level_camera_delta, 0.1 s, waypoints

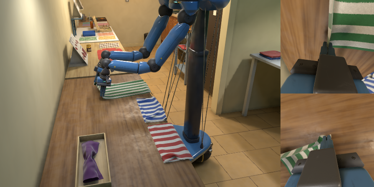R -363 682 1715, -42 90 -9, -21 0 98, 2. L -282 695 1492, -21 98 -4, 95 21 21, 6. Base. Camera 1540, -1 42 91, 100 2 0

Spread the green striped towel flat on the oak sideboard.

R500500500500500500499 L500499500500500500494 B500500500
